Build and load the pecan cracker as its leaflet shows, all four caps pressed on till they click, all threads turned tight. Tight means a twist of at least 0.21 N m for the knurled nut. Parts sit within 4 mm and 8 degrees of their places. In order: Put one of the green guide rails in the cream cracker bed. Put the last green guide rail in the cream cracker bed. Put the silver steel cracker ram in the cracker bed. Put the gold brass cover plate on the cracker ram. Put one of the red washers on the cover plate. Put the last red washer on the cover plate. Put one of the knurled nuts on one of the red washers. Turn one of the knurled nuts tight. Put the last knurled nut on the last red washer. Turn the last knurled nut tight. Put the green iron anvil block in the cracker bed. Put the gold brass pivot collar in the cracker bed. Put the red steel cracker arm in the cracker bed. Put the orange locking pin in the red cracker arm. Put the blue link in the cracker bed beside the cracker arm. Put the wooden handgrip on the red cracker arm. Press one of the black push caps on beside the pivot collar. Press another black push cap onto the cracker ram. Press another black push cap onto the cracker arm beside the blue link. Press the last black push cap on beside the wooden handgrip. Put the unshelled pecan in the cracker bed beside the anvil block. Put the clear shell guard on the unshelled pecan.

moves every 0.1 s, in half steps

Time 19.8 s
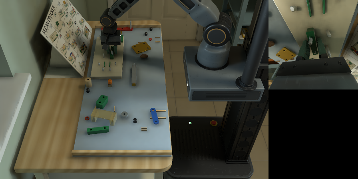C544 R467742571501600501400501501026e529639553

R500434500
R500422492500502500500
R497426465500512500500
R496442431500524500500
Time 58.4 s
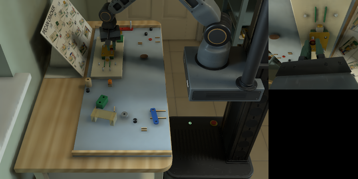C544 R467734566500600500401500483017e533634550

R500516500
R500520500
R500524500
R500520500501502501500
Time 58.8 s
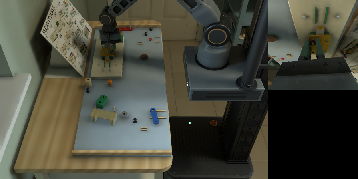C544 R467738566500600500401500483017e531636550

R500514500
R500508500500500500500
hold
R500502500
hold
R500502500500500500510
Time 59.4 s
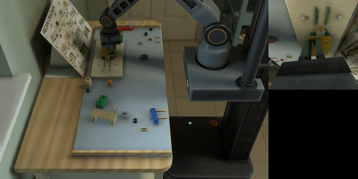C544 R467740566500600500401500484017e530636550

hold
hold
hold
hold
hold
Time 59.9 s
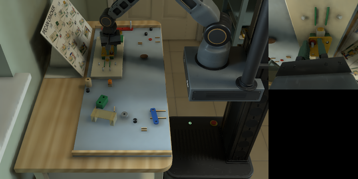C544 R467740566500600500401500484027e530636550

hold
hold
R500478500500500500506
R501456501
R512436508500506500500
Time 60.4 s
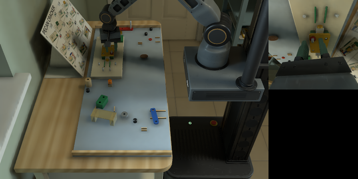C544 R467734566499600500401500484033e532634550

R523432519500512500500
R544456538500524500500
R561490554500532500500
R570516563499536499500
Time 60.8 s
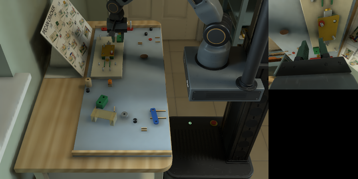C544 R477727575499600500400499503033e541627552

R573524562500538500500
R573528562501538499500
R573528562501538499500
R572528561500538500500
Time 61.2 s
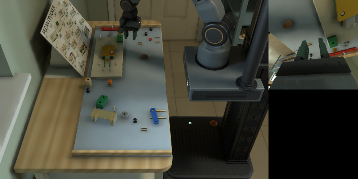C544 R493733588499600500405500530033e546625558

R572528561500538500500
R572528561500538497500
R572530561500538497500
R569530558501536499500
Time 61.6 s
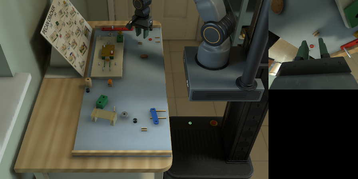C544 R508739600500600499417500555033e550626565

R563530553500532500500
R547530541500524500500
R532528527501516499500
R516518512
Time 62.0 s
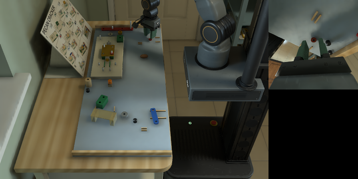C544 R517745608500600500427500568033e552628572

hold
R500500500500500500500
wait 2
R499510501
R497520503501500501500
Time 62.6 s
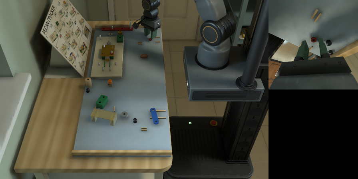C544 R517746608500600500427500568033e552629572

R499522501
R500516500
R500514500
R499514501
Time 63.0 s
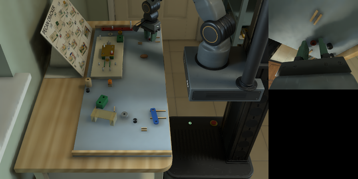C544 R517750609500600500427499568033e550631574

hold
hold
R501500499
R501500499500500500467
hold
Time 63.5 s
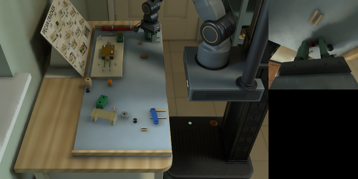C544 R517751609499600500427499568033e550631575

R500500500
hold
hold
hold
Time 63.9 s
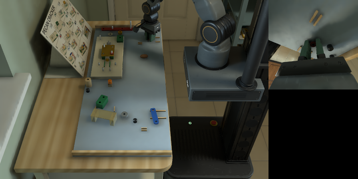C544 R517751609499600500427499568018e550631575

hold
hold
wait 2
R499478499
R494456497
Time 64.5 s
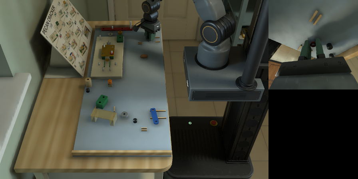C544 R517749608499600500427499568018e550630574

R470446486500504500500
R444450472500510500500
R422462460499512499500
R411472455500512500500
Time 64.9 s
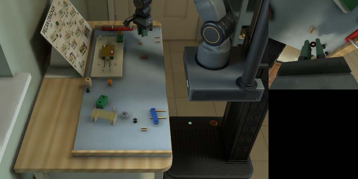C544 R504739602500600500432500573018e550627567

R405480452500514500500
R403482451499514501500
R405482450499514501500
R403482451499514501500
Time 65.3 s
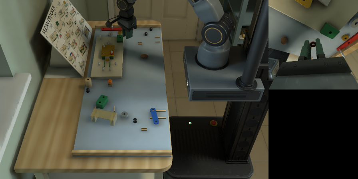C544 R484735592500600500439500580018e542630562

R403484451500514500500
R405484452500514500500
R411486455500512500500
R419492458499512501500
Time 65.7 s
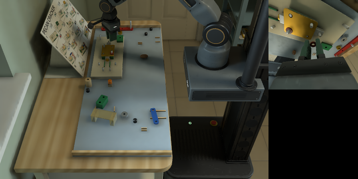C544 R465732582501600500447500585018e533636558

R438502467499510501500
R457510479
R477508490500502500500
hold
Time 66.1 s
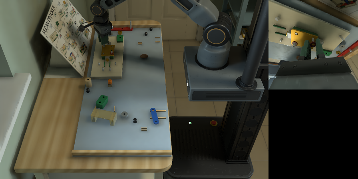C544 R456733578500600500451500587018e527642556

hold
hold
hold
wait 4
R500506500500500503500
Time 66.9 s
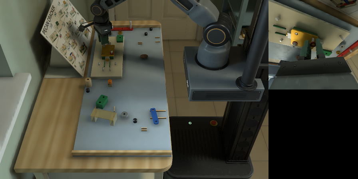C544 R457733578500600500451500587018e527642556

R501510499
R501512499
R500514500
R500522500
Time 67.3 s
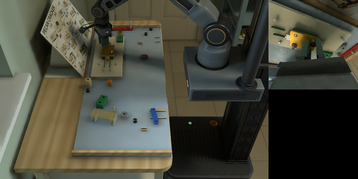C544 R457736578499600500451500587018e526643556

R500526500
R500520500
R500514500
hold
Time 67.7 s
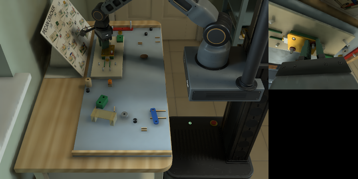C544 R457740578499600500451499587018e525645556

hold
R500502500500500500510
hold
hold
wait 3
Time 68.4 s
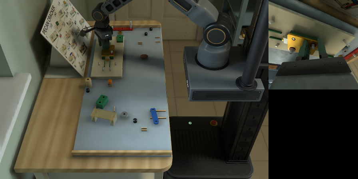C544 R457740578499600500451499587028e525645556

hold
hold
R500480500500500500515
R500458503
R502438510500494500500
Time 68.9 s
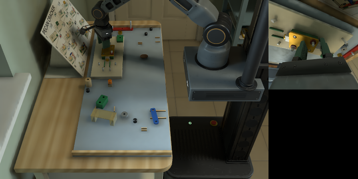C544 R457736578499600500451499587043e526643556

R502434524500484500500
R505458551500462500500
R508492576500444500500
R510520589500434497500
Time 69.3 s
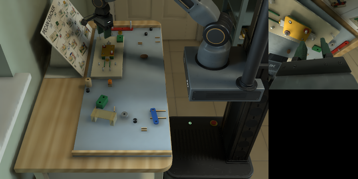C544 R458727588499600500431499572043e529641560

R509530590501432499500
R510534589500432500500
R510536589500434500500
R509540582500440500500
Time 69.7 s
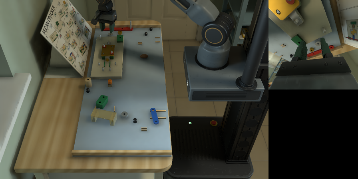C544 R460734607500600499405500531043e527649570

R508546570501446501500
R506546549501462501500
R504540528501478501500
R500524511501490499500
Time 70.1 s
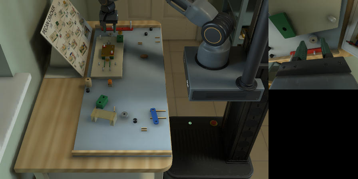C544 R461743618500600500400500503043e526658576

hold
R500500500500500500500
hold
hold
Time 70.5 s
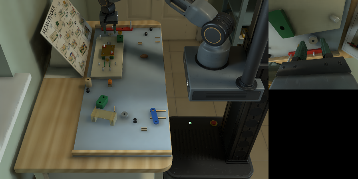C544 R461744618500600500400500501043e526659577

R500508497
R500516497
R500522497
R500522500
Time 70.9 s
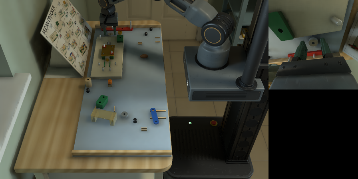C544 R461747618500600500400500501043e525660577

R500520500
R500516500
hold
hold
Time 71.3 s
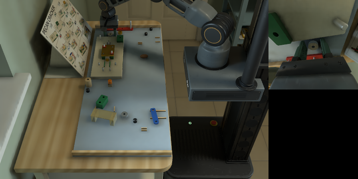C544 R461750618500600500400500501043e525662577

R500498500501500501460
R500500500501500501460
R500500500500500500460
hold
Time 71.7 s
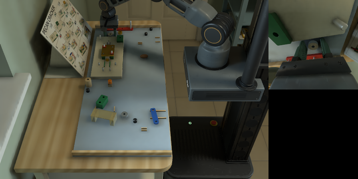C544 R461750618500600500400500501043e525662577

hold
R500500500500500500466
hold
hold
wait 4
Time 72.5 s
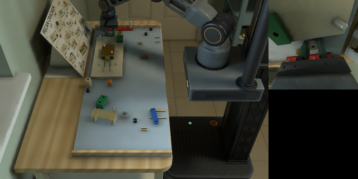C544 R461750618500600500400500501027e525662577

R500480500
R500456497500498500500
R498436482500490500500
R497430462500478500500
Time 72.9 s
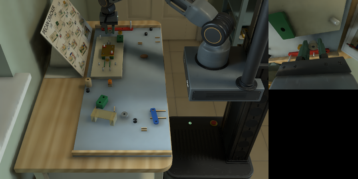C544 R461743617500600500400500498027e526657575

R492440435500460500500
R490456411500444500500
R488472396499436499500
R488478396499434499500
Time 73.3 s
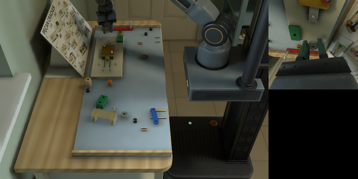C544 R459733600500600500407500463027e528646566

R488486401500438500500
R490492411500444500500
R492502430499456499500
R495508452499470499500
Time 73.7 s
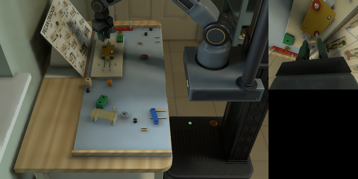C544 R457731581500600500430500429027e528642557

R498508476499484501500
R500504492
R499500499500500500500
R500500500
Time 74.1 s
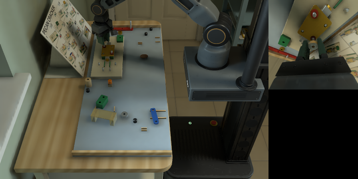C544 R457732578500600500435500424027e527642556

hold
hold
hold
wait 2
R500504500
